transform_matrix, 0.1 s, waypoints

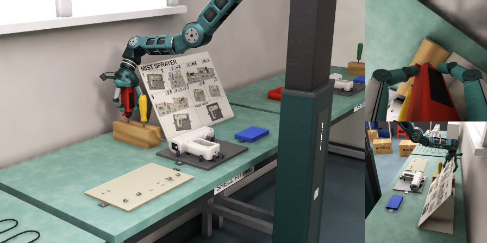R 564 92 134, 1 -2 -100, -13 -99 2, 44, tips 0 -25 151, 29 17 152, -28 16 152. Base. Camera -594 1587 674, 49 -82 -30, -86 -52 0
matrix: 0.992 -0.128 0.008 0.564 -0.127 -0.992 -0.018 0.092 0.011 0.017 -1.000 0.134; gripper: 0.044; thumb: 0.000 -0.025 0.151; index: 0.029 0.017 0.152; middle: -0.028 0.016 0.152
base: 0.000 0.000 0.000

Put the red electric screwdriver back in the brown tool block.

matrix: 0.992 -0.128 -0.002 0.564 -0.128 -0.992 -0.021 0.091 0.001 0.022 -1.000 0.133; gripper: 0.058; thumb: 0.000 -0.037 0.152; index: 0.036 0.021 0.152; middle: -0.035 0.020 0.152
base: 0.000 0.000 0.001
